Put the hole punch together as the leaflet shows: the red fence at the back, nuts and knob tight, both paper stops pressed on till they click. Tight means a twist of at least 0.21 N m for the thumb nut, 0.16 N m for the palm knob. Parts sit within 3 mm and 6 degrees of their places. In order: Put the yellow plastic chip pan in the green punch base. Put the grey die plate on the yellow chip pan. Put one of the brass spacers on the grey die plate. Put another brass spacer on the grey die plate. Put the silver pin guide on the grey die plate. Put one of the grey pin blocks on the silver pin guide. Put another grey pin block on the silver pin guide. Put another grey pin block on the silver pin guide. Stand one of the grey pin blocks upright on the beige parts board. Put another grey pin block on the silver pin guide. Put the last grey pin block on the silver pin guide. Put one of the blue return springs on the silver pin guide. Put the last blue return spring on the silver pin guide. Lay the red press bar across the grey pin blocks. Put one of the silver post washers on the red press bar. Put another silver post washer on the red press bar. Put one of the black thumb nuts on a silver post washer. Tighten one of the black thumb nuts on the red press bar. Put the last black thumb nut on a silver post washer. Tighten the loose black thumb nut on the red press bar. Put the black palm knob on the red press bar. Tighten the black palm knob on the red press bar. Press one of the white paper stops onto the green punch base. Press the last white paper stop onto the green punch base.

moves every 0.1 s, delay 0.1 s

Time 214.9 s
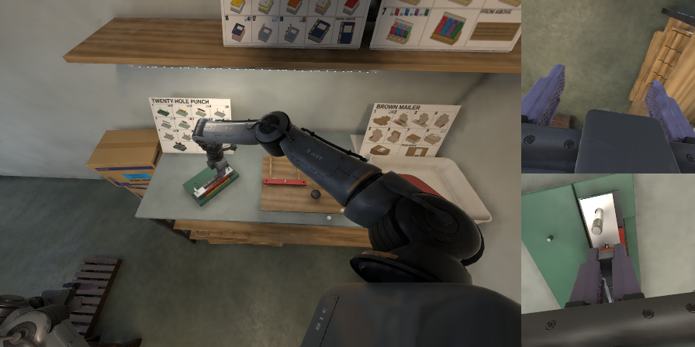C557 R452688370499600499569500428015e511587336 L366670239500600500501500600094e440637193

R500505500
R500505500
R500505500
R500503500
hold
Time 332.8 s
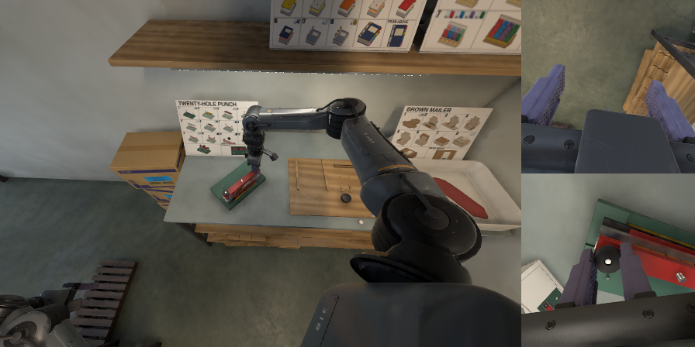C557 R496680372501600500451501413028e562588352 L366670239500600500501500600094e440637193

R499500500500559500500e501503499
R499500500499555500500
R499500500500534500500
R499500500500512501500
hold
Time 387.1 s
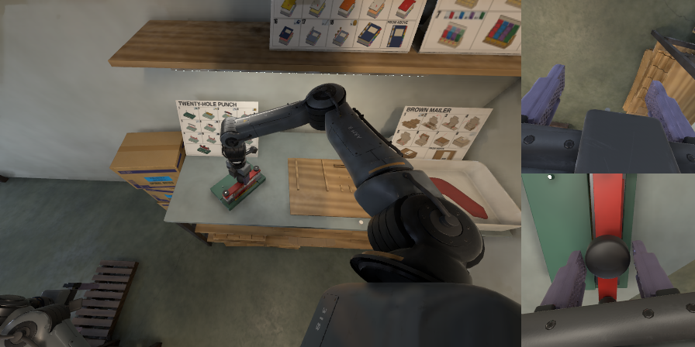C557 R479677355501600500592499462053e544576352 L366670239500600500501500600094e440637193

R500499500500441501500
R500500500500441500500
R500500500500441500500e495487500
R500500500500441500500
R500499500500441500500
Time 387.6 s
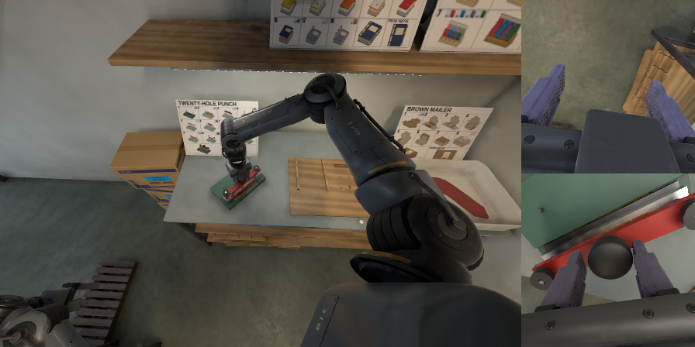C557 R479677355500600500574500567053e542569352 L366670239500600500501500600094e440637193

R500500500500442500500
R499500500500441501500e500496500
R500500500500441500500
R501500500500441500500e501502500
R500500500500441500500
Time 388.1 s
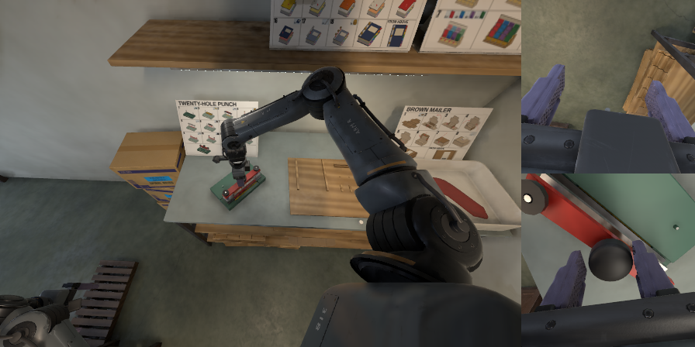C557 R479677355500600500472500596053e541568352 L366670239500600500501500600094e440637193

R501500500500442500500e501502500
R499499500500441500500
R500500500500445500487
R500500500500467500500
R500500500500494500500
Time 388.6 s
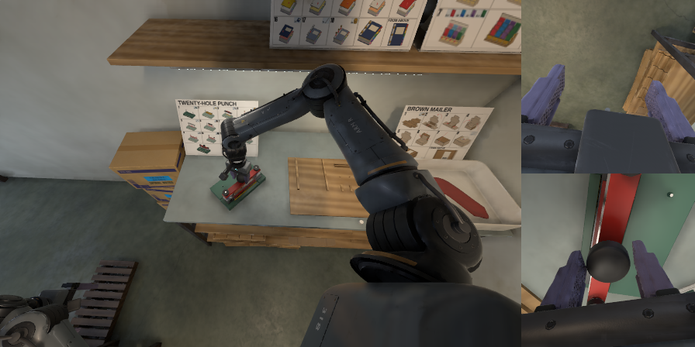C557 R479676355500600500405500533053e541565351 L366670239500600500501500600094e439636193

R499500500500525500500
R500500500500548500500
R500501500500557500500
R501501500500559500500e505510502
R501501499500559500493
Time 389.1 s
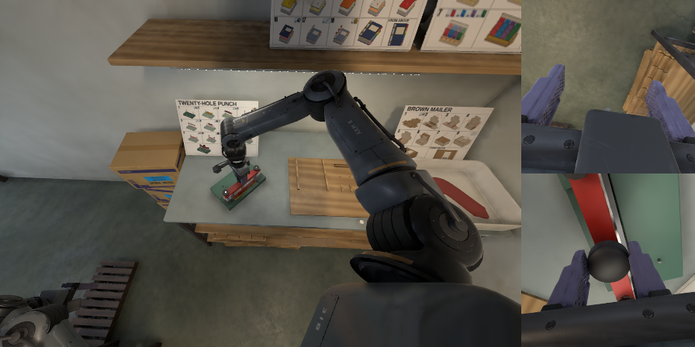C557 R478677356500600500459500591045e542570352 L366670239500600500501500600094e440637193

R502501499500559500504
R502501498500559500500
R502501497500559500500e502507501
R502501497499559500500
R502501496499559500500
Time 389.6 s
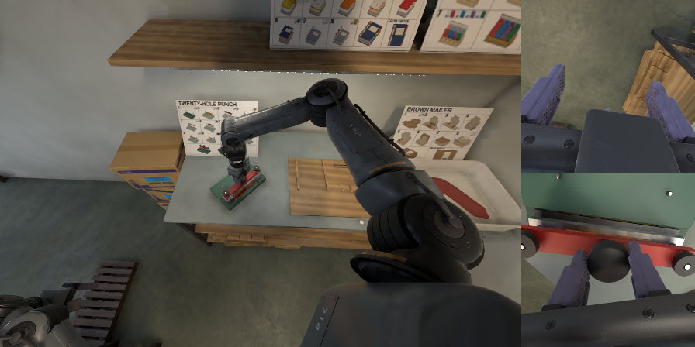C557 R479677356499600501564500577044e545575352 L366670239500600500501500600094e440637193

R501501495499559499500
R501501495498559500500
R500501494498559500500e501507500
R500501494498559500500e500504500
R499501494498559501500
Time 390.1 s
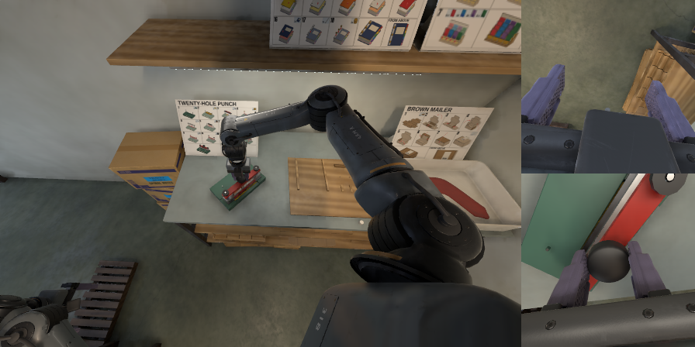C557 R479676356501600501597500475044e546579352 L366669239500600500501500600094e439636193

R498501494499559501500
R498501494499559501500
R497501495499558502500
R496501495499558502500e500500500
R496501496500559501500e498497500
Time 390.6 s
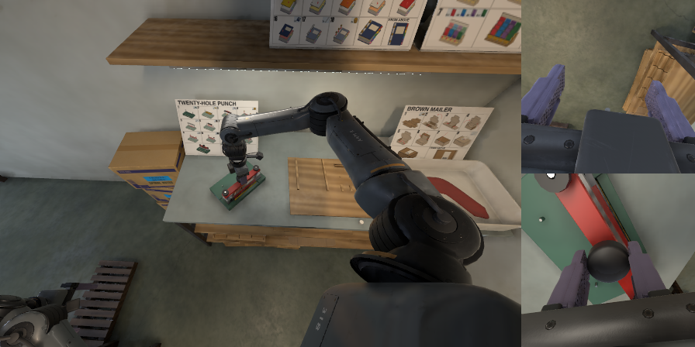C557 R480676356501600500519500402044e547582352 L366669239500600500501500600094e439636193

R496501497500559501500e502504499
R496501497500559501500e500500500
R496501498501559501500e500499500
R496501499501555501500e500503500
R496501499501534501500e501505499
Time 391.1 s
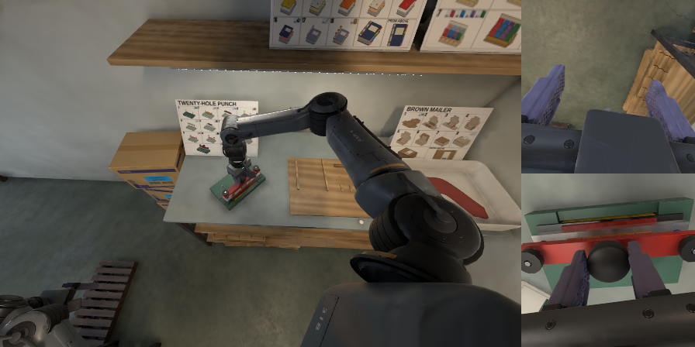C557 R480677355501600499421500438044e547583352 L366670239500600500501500600094e439636193

R497501500500512501500e499502500
hold
hold
R499500500500500500500
hold
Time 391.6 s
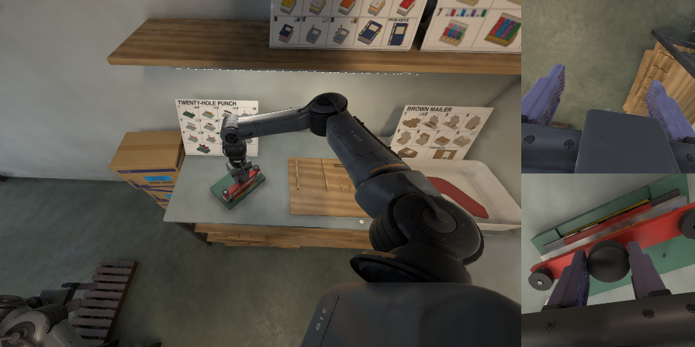C557 R480676355501600499415500447044e547583352 L366669239500600500501500600094e439636193

hold
hold
R498500500500498501515
R497501500501493501508
R497501500501474501500
R497501500500454501500
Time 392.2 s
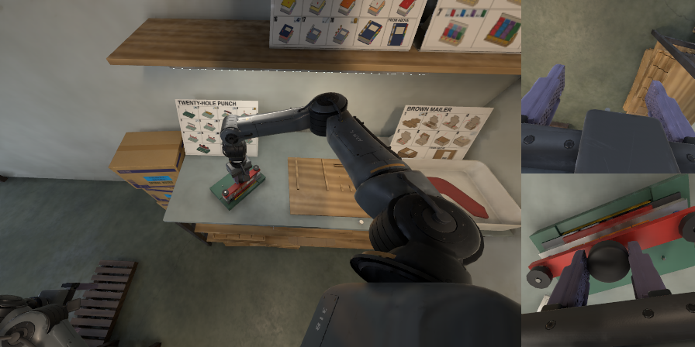C557 R479676355500600500426500433045e547583352 L366669239500600500501500600094e439636193

R497501500500444501500
R500500500500441500500e496490501
R501499500500441500500
R500499500500441500500
R500500500500441500500
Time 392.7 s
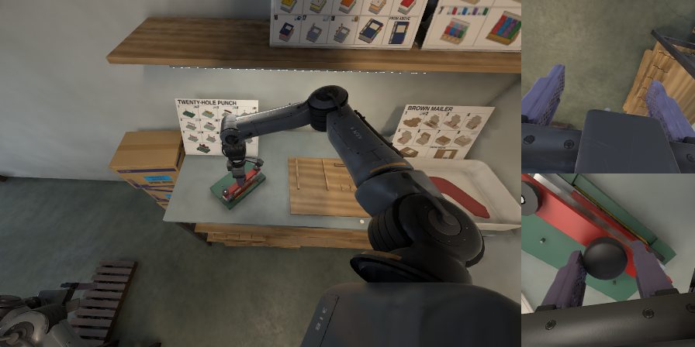C557 R479676355500600500526500403052e546578352 L366668239500600500501500600094e439636193

R500500500500441500500e495491500
R500500500500441500500
R500500501500441500500
R501501500500441500500e496490500
R500500499500441501500
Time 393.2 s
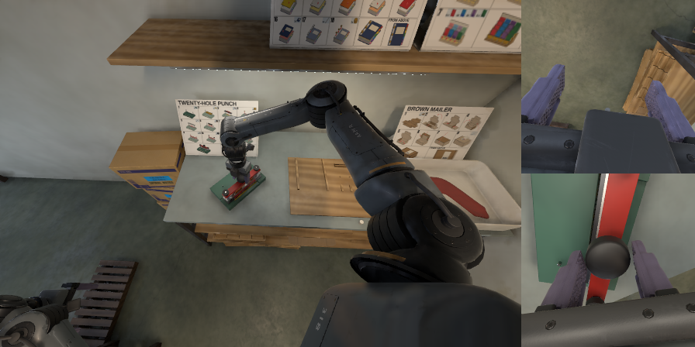C557 R479677355501600500598499481052e544574352 L366669239500600500501500600094e439636193

R499499500500441500500
R500500500500441500500
R500500500500441501500e497488499
R501500500500441500500
R500499501501441500500
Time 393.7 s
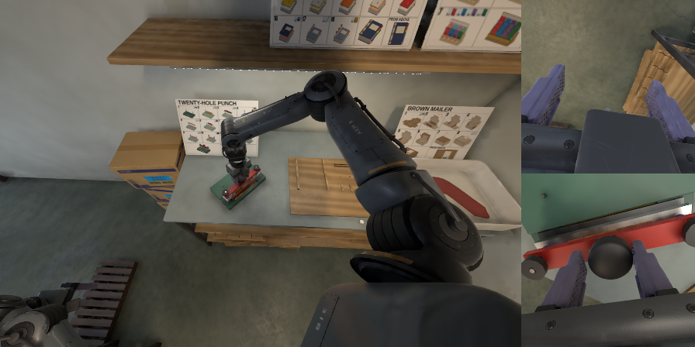C557 R479676355500600500559500581052e542568352 L366669239500600500501500600094e439636193

R499500500500442500500e499497500
R500500500500442500500
R500500500500441500500e500500500
R500500500500441500500
R500501500500441500500e500501500
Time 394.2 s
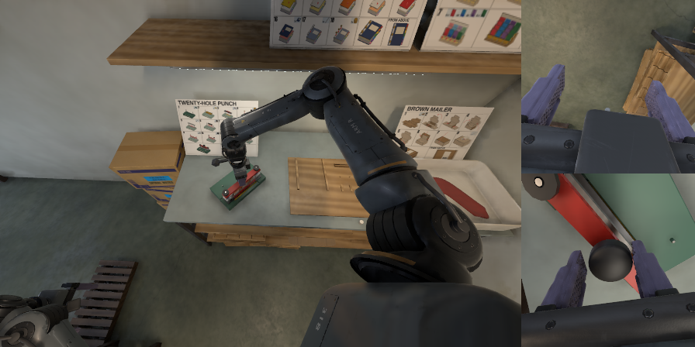C557 R479677355500600500453500589052e541567352 L366669239500600500501500600094e439636193

R500500500500441500500
R500500500500445500484
R500499500500467500500
R500500500500494500500
R500500500500524500500
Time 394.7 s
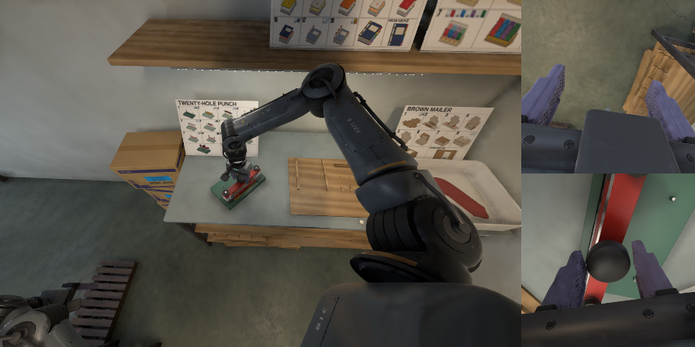C557 R479677355500600500407500536049e540566351 L366670239500600500501500600094e439637193

R500500500500548500500
R500500500500558500500
R501500500500559500500
R501500499500559500500
R501500499500559500490
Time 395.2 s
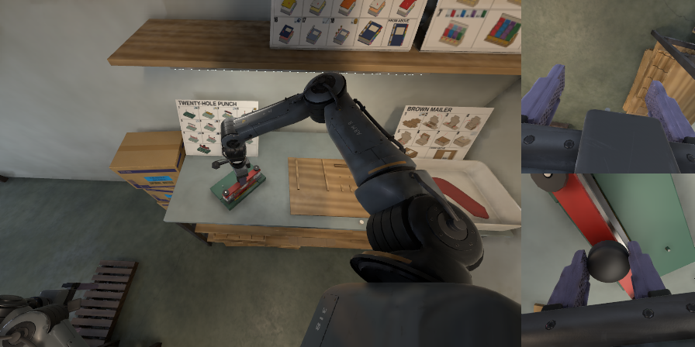C557 R479677356500600501483499598044e543572352 L366670239500600500501500600094e440637193

R501500498500559500500e504506500
R502500497500559500500
R502500497499558500500
R501500496499559500500
R501500496499559500500
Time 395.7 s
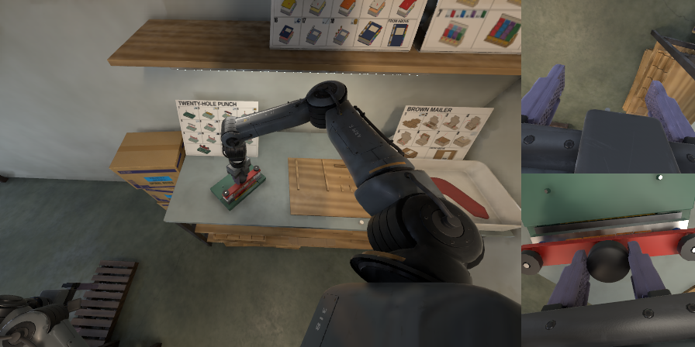C557 R479677356500600501581499558044e545577352 L366670239500600500501500600094e439637193

R501500495499559500500e503507500
R500500495499559500500e501505500
R500500495499558500500
R499500495499558501500
R498500495499559501500
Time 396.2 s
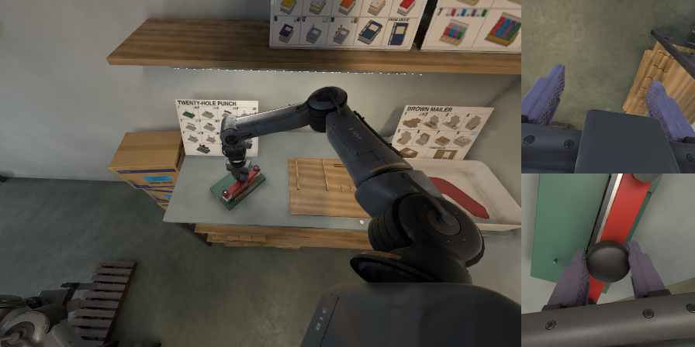C557 R479676356501600501588500452044e546581352 L366669239500600500501500600094e439636193

R498500495499559501500
R497500495499559501500e503507499
R497500496500558502500e502500500
R496500496500554502500e500496501
R496500497500534501500
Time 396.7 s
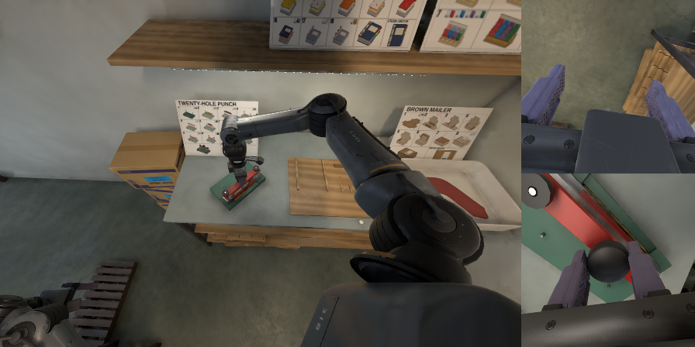C557 R480677356501600500498500400044e547583352 L366670239500600500501500600094e439636193

R496500497500512501500
hold
hold
R496500498500521501500
R496500498500544501500e499498500
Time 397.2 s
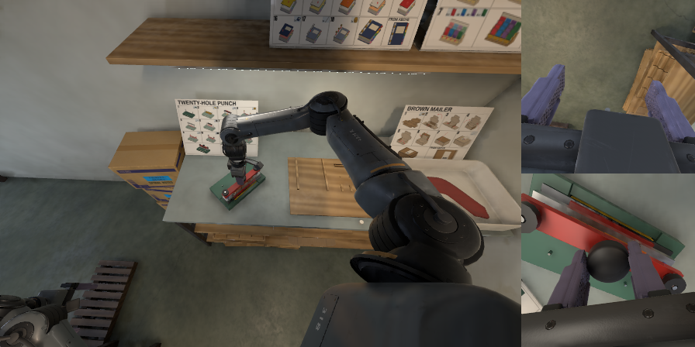C557 R480676356501600499474500404044e547583352 L366669239500600500501500600094e439636193

R496500498501551501500e499497500
R496500499501548501500e500501500
R496500499501530501500e500503500
R497500499501510501500e499501500
hold
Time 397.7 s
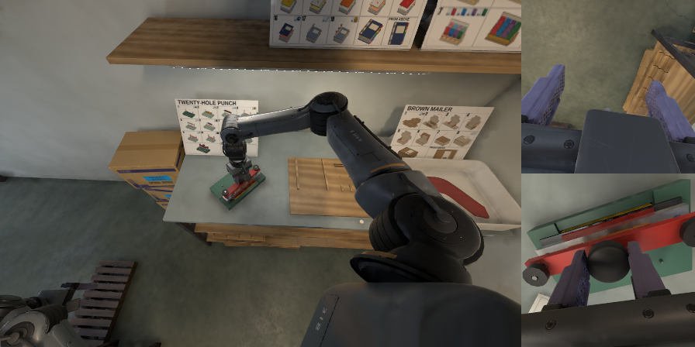C557 R479676355500600499420500440044e547583352 L366669239500600500501500600094e439636193

hold
R499500500500500500500
hold
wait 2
R500500500500500500500
hold
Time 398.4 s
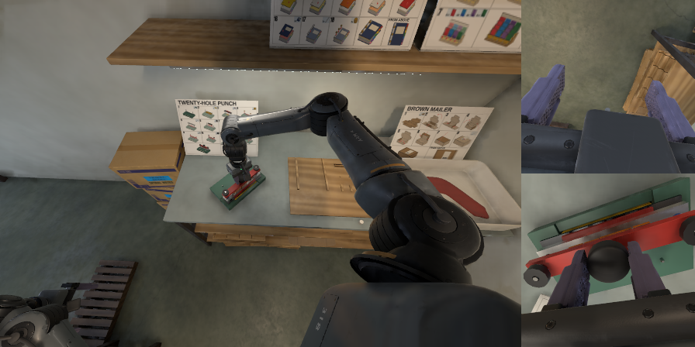C557 R480677355500600499419500441044e548583352 L366669239500600500501500600094e439636193

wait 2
R499500500500500500514
R498500500500498500509
R497500500500494500500
R497500500501478501500
R497500500501460501500
R500500500500451500500
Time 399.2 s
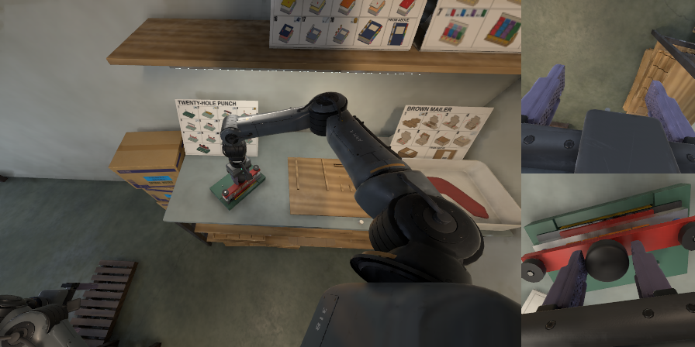C557 R479677355500600500436500423053e547582352 L366669239500600500501500600094e439636193

R500499500500449500500e495491501
R501500500500448500500
R500500500500449500500
R500500500500449500500
R500500500500448500500
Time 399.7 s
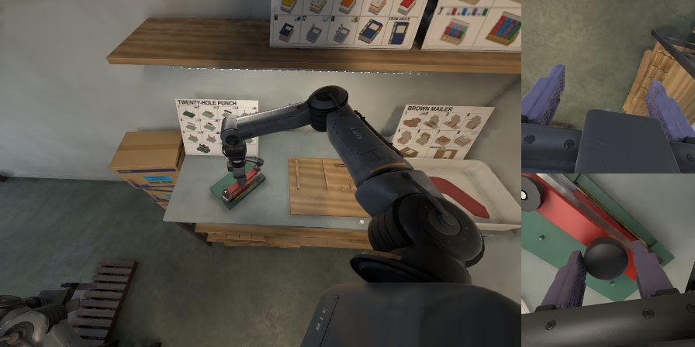C557 R479676355500600500527500404053e546578352 L366669239500600500501500600094e439636193

R500500500500448500500e495490500
R500500500501449500500
R500499500501449500500
R501500499500453500484
R500500500500471500500
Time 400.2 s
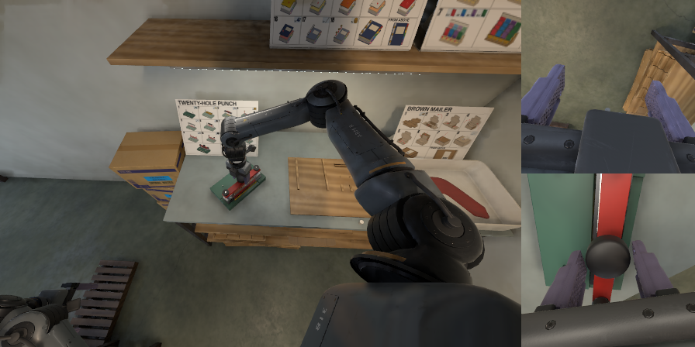C557 R479677355500600500595500469053e544574352 L366669239500600500501500600094e439636193

R500500501500495500500
R500500500500522500500
R500500500500543500500e502504500
R500500499500551500500
R500500499500549500500
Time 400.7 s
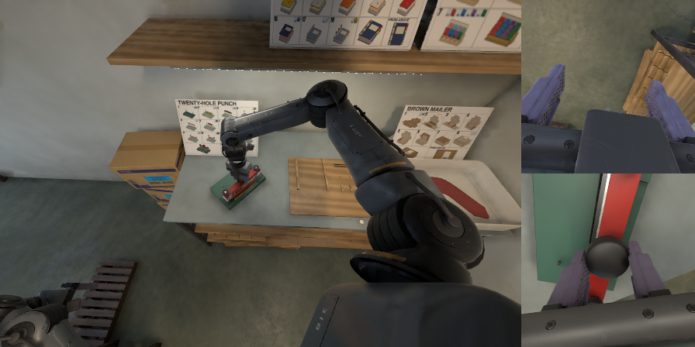C557 R479676355500600500583500444044e545576352 L366669239500600500501500600094e439636193

R500500499500531500500
R501500499500511500490
hold
hold
hold
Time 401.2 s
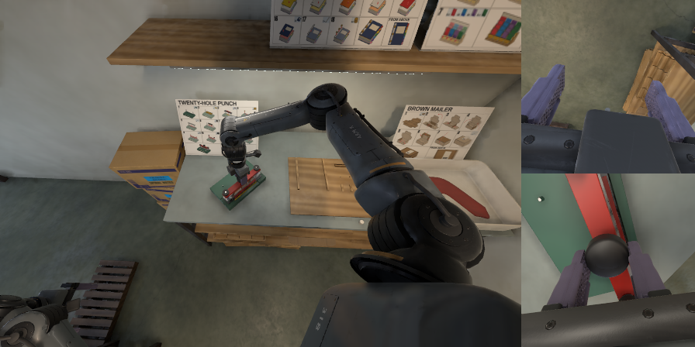C557 R478676355500600500559500419044e545577352 L366669239500600500501500600094e439636193

hold
hold
hold
R501500500500500500500
hold
hold
hold
R500500500
hold
hold
hold
R500500500500500500514
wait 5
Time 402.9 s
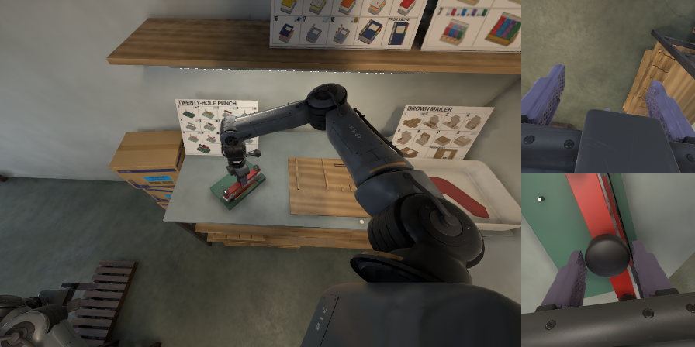C557 R478676355500600500559500419058e545577352 L366669239500600500501500600094e439636193

R500497500
R501488500500502500500
R506479499500501500472
R523478495500497500500
R541484490500494499500
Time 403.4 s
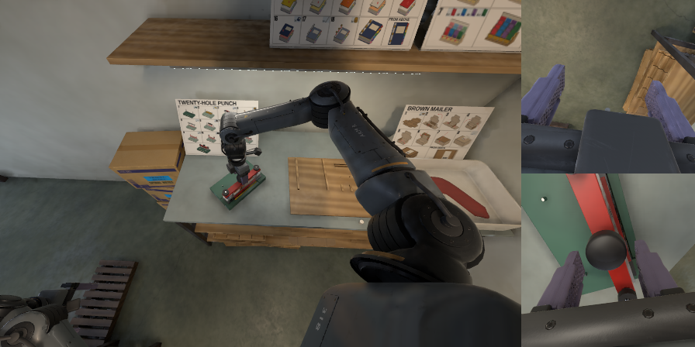C557 R480670355500600500558501419058e551574353 L366669239500600500501500600094e439636193

R553492488499492499500
R557499486499491500500
R560504486500490500500
R560507486500490500500
R559509486500490500500
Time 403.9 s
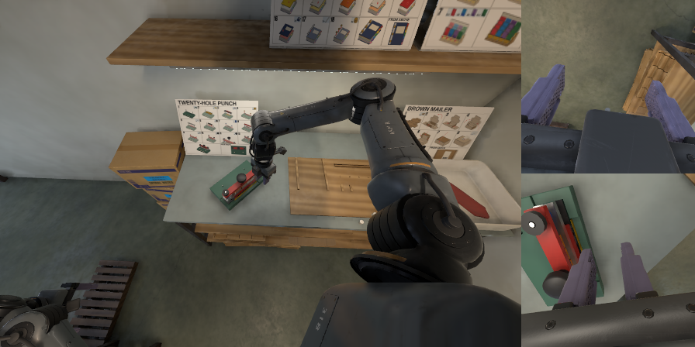C557 R511668348500600501571500430030e582574351 L366669239500600500501500600094e439636193

R559510486500490499500
R559511485499491499500
R559510486499491500500
R559510486500490500500e555498463
R559510486500490500500e552498458
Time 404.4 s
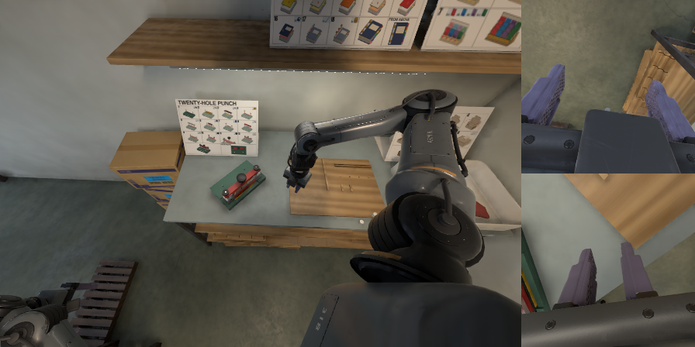C557 R543673340500600500583500444030e613574336 L366669239500600500501500600094e439636193

R557511486500491500500e549495455
R559511486500491500500e546491450
R559510486500490500500e541490446
R559510486500490500500e534488446
R559510486500490500500e527486447
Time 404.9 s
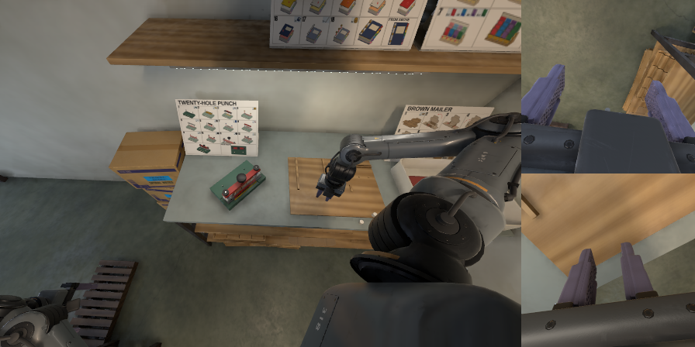C557 R575679331500600500592500460030e636570308 L366669239500600500501500600094e439636193

R559510486500490500500e521484449
R558510486500491500500e513478459
R554510487500491500500e503469479
R547508490500492500500e496466496
R538505492501494500500e494473502
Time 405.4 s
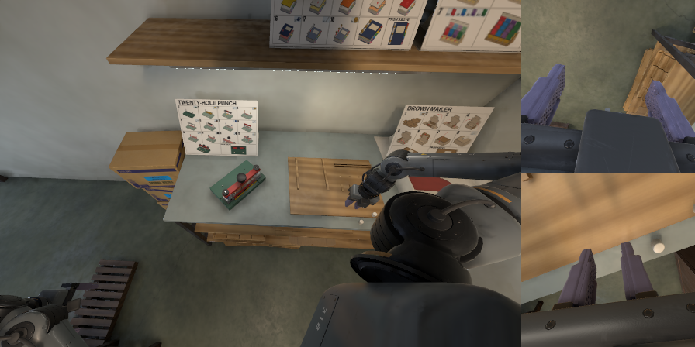C557 R606685324500600500597500476030e641556291 L366669239500600500501500600094e439636193

R527504494501496500500e496484501
R517503496500497500500e497491503
R508501498e497495504
Re499498501
R499500500
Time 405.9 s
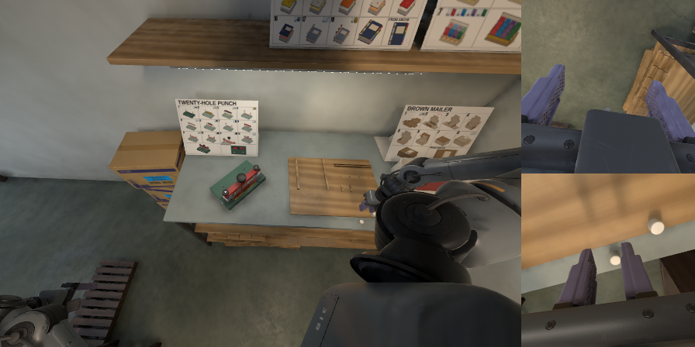C557 R617686321500600500598500482030e639550292 L366669239500600500501500600094e439636193

hold
B499501500
B495508500
B489518500
B486523500
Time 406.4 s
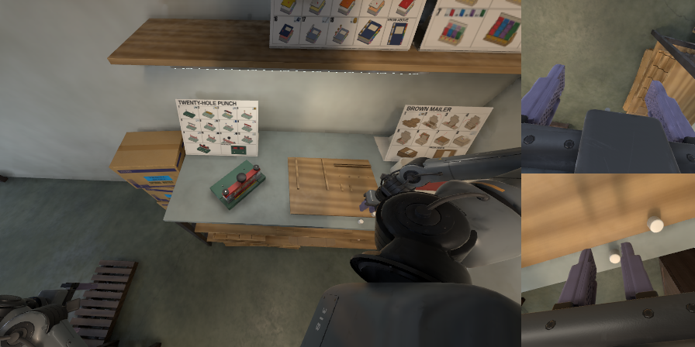C557 R617686322500600500598500482030e639551292 L366669239500600500501500600094e439636192

B488519500
hold
hold
R500499504
hold
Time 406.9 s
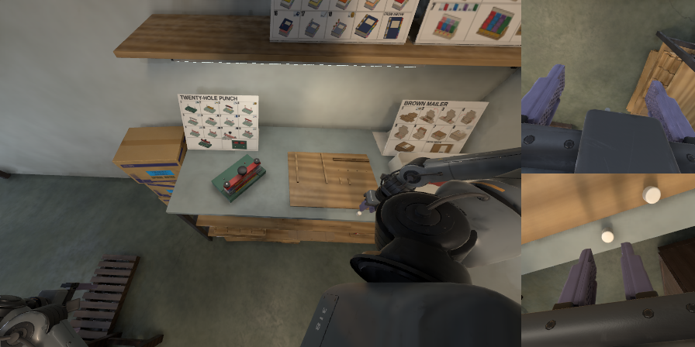C557 R617686321500600500598500482030e639551292 L366669239500600500501500600094e439636193

hold
hold
hold
hold
R500512500
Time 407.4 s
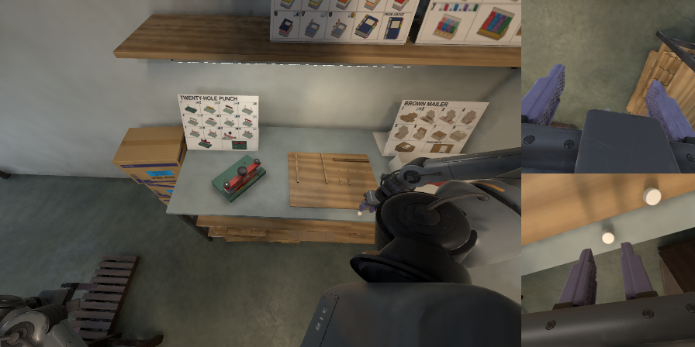C557 R617686321500600500598500482030e639551292 L366669239500600500501500600094e439636193

R500524500
R499530499
R500529499e499523514
R500523500e500519508
R500515500
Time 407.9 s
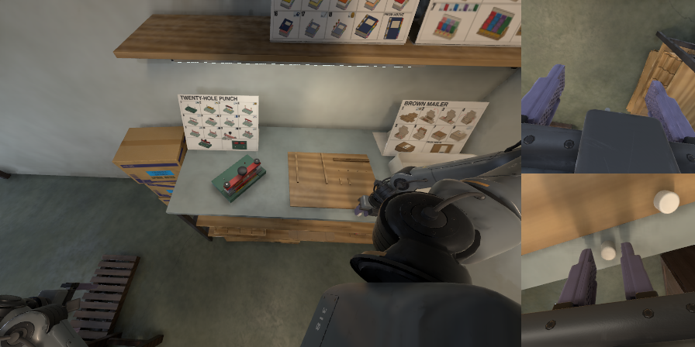C557 R617700321500600500598500482030e639562300 L366669239500600500501500600094e439636193

R500507500
hold
hold
R500499500500500500470
hold
R500500500
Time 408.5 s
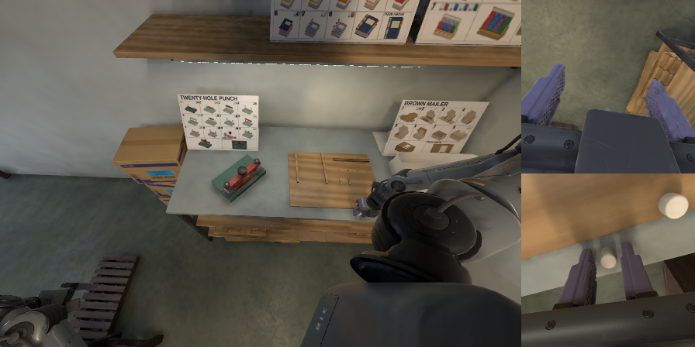C557 R617702321500600500598500482026e639563300 L366669239500600500501500600094e439636193

hold
hold
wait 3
R500489500
R499476500
R496465503
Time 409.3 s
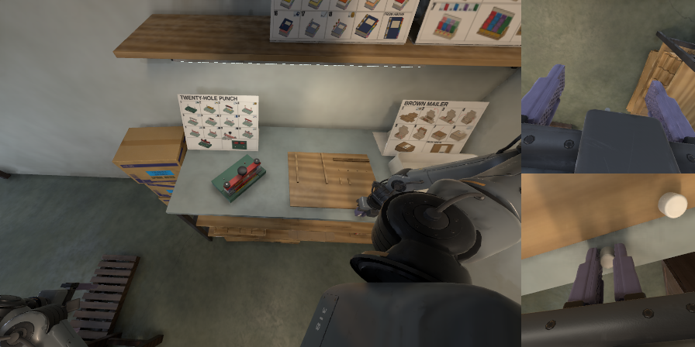C557 R617699321500600500598500482017e639559298 L366669239500600500501500600094e439636193

R488461508e499474488
R471469519e497488501
R456482528e493504521
R448490533e489513534
R447493534e485516539
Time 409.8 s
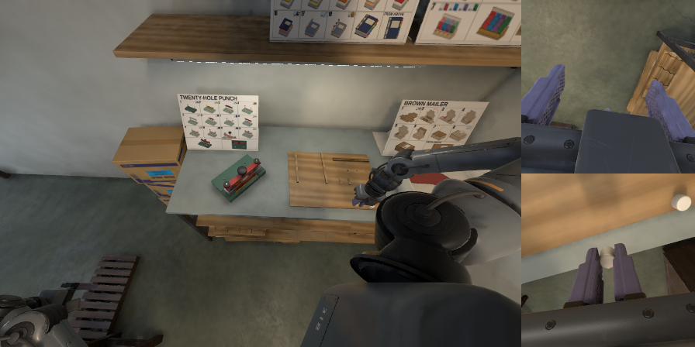C557 R602683331500600500598500482017e636555304 L366669239500600500501500600094e439636193

R447494532e482520539
R446493531e480520538
R444492528e476521538
R443491524
R442491520
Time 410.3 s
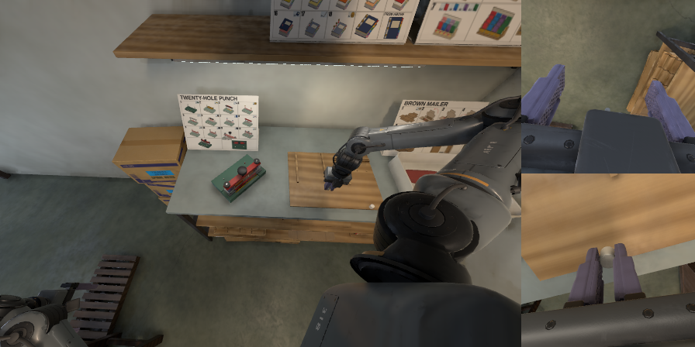C557 R573679348500600500598500482017e624565325 L366669239500600500501500600094e439636193

R441490517
R440490516
R441490516
R441489515
R440489515
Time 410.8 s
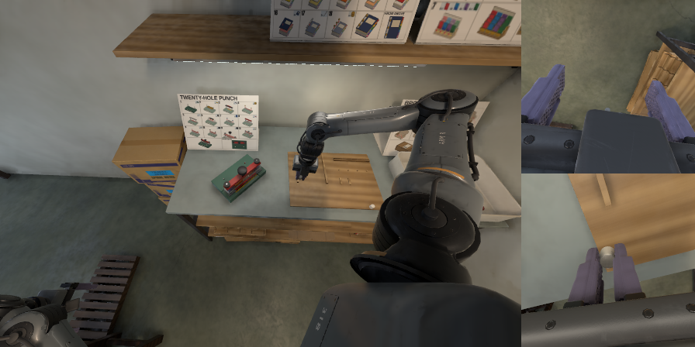C557 R540673357500600500598500482017e602575343 L366669239500600500501500600094e439636193

R440489516e448509523
R441490515e447504519
R440490515
R440491512e441499512
R439492508e439489508
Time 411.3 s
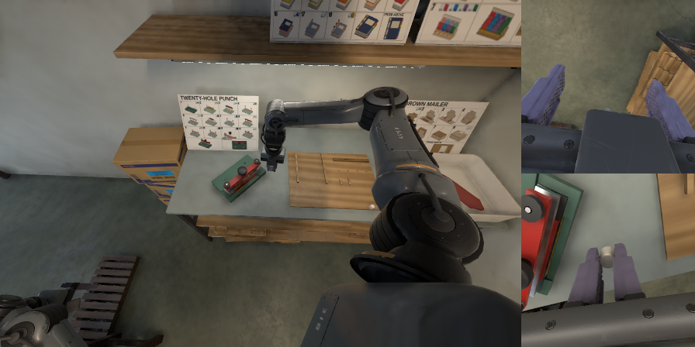C557 R507668366500600500598500482017e572578353 L366669239500600500501500600094e439636193

R438494506e436480503
R438497501e435479497
R439498497e437486492
R439499494e438496486
R440502493
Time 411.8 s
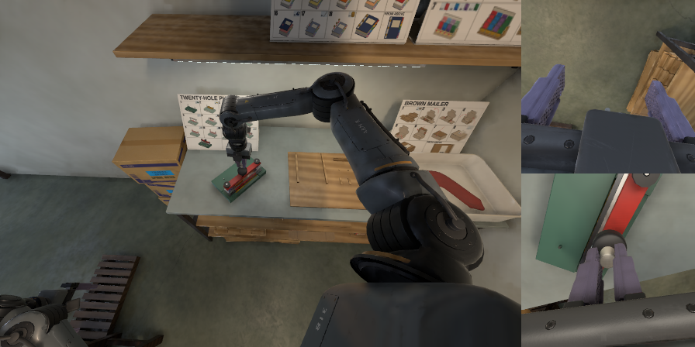C557 R473665367500600500598499482017e536570350 L366669239500600500501500600094e439636193

R452515494
R467528496
R484536498
R496537500
R501529501
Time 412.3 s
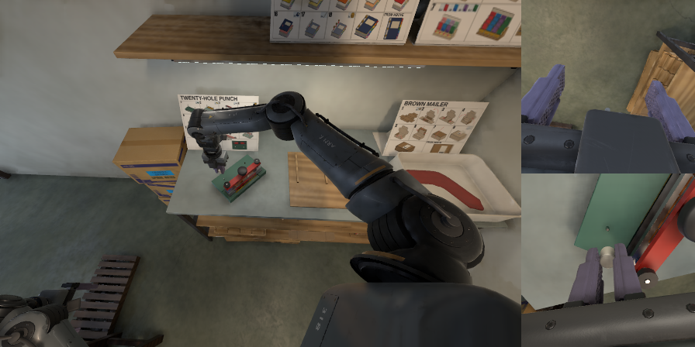C557 R454678365501600500598499482017e517581341 L366669239500600500501500600094e439636193

R501519500
R501509501
hold
R500500500
hold
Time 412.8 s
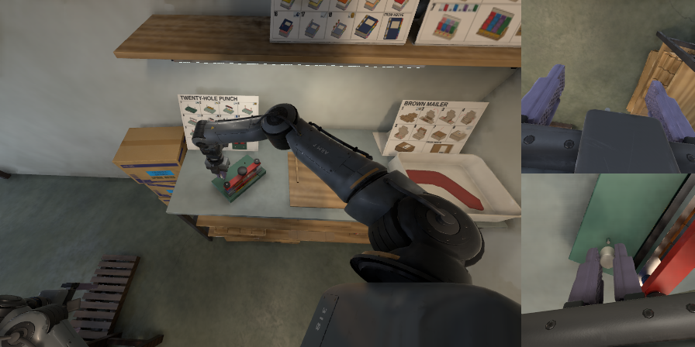C557 R454685365500600500598500482017e516584340 L366669239500600500501500600094e439636193

hold
R501502500
R501504501
R501505501
R500505501
R500505501
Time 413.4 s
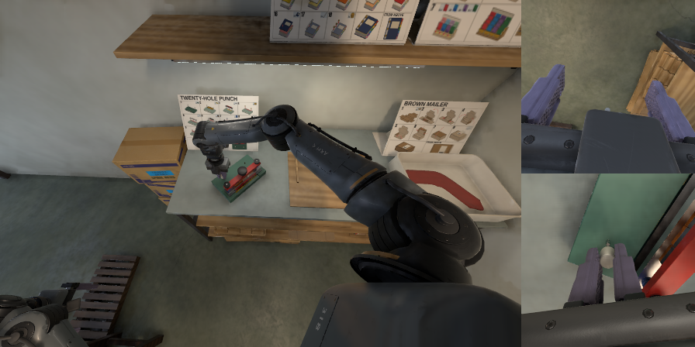C557 R454687365500600500598500482017e515585340 L366669239500600500501500600094e439636193

R500505500
R500505500
R500505501
R500505501
R500506500
